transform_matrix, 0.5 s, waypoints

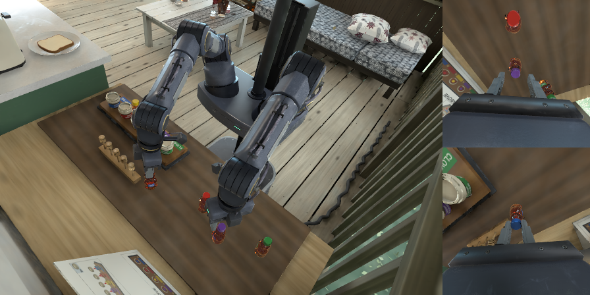R 621 38 882, 9 -6 -99, 49 87 0, 21. L 593 324 903, 0 0 -100, -87 49 0, 50. Base. Camera 888 457 1577, -55 -35 -75, -66 74 13
right matrix: -0.866 0.490 0.094 0.621 0.487 0.872 -0.056 0.038 -0.109 -0.003 -0.994 0.882; gripper: 0.021
left matrix: -0.492 -0.871 0.001 0.593 -0.871 0.492 0.001 0.324 -0.002 0.000 -1.000 0.903; gripper: 0.050
base: 0.000 0.000 0.000

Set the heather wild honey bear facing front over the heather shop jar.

right matrix: -0.887 0.452 0.094 0.618 0.449 0.892 -0.054 0.029 -0.108 -0.006 -0.994 0.958; gripper: 0.015
